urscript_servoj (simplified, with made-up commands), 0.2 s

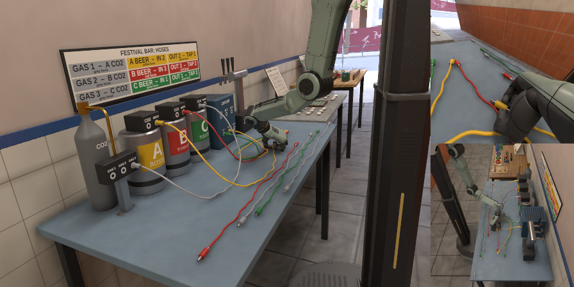R joints 33 4 67 -40 -80 151, 328 -351 799, 20 -40 -89, -96 -27 -9, 5, tips 22 38 128, 24 72 130, 8 53 90, -14 48 79. Torso joints 838. Base. Camera 130 1064 1309, 32 -90 -31, -95 -31 -9
servoj([0.5840, 0.0755, 1.1718, -0.6979, -1.4038, 2.6294])
rq_move(244)
set_thumb([0.022, 0.038, 0.128])
set_index([0.024, 0.072, 0.130])
set_middle([0.008, 0.053, 0.090])
set_ring([-0.014, 0.048, 0.079])
set_torso([0.838])
set_base([0.000, 0.000, 0.0000])

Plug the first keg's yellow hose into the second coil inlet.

servoj([0.5847, 0.0856, 1.1462, -0.7003, -1.3977, 2.6385])
rq_move(255)
set_thumb([0.023, 0.050, 0.123])
set_index([0.026, 0.061, 0.125])
set_middle([0.008, 0.052, 0.087])
set_ring([-0.014, 0.048, 0.076])
set_base([0.000, 0.000, -0.0001])
